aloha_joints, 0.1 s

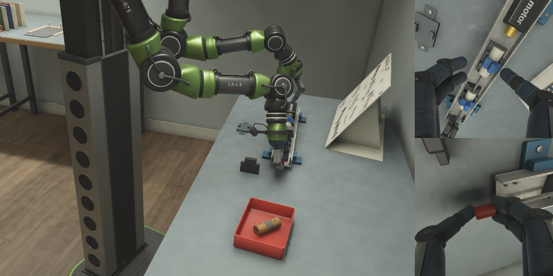R joints -42 18 67 -28 -90 -55, 490 106 43, 14 28 -95, -23 94 24, 20, tips 0 -19 145, 12 18 146, -12 18 146. L joints 25 -15 118 -8 -63 -167, 392 384 127, 0 0 -100, 80 60 0, 44, tips 0 31 145, 12 -30 147, -12 -30 147. Torso joints 794. Base. Camera 773 -929 671, -41 78 -47, 87 49 5
[0.443, -0.267, 2.056, -0.146, -1.103, -2.917, 0.35, 0.000, 0.031, 0.145, 0.012, -0.030, 0.147, -0.012, -0.030, 0.147, -0.741, 0.311, 1.175, -0.480, -1.568, -0.956, 0.16, 0.000, -0.019, 0.145, 0.012, 0.018, 0.146, -0.012, 0.018, 0.146, 0.794, 0.000, 0.000, 0.000]

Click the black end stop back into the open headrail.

[0.440, -0.265, 2.055, -0.149, -1.102, -2.916, 0.35, 0.000, 0.031, 0.145, 0.012, -0.030, 0.146, -0.012, -0.030, 0.146, -0.811, 0.382, 1.070, -0.469, -1.567, -0.879, 0.04, 0.000, -0.005, 0.140, 0.012, 0.003, 0.140, -0.012, 0.004, 0.141, 0.794, 0.000, 0.000, 0.000]
